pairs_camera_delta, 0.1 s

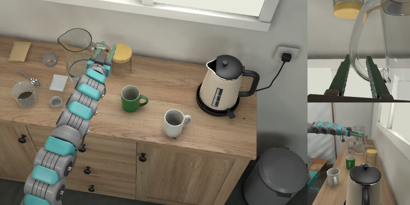R -170 -209 1470, 19 -71 68, -96 -28 -2, 33. Camera 2172, 5 -54 -84

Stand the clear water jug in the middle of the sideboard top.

position x=-1 y=+19 z=+28 rotation rx=-0.1 ry=-2.7 rz=+1.7 grip=-32
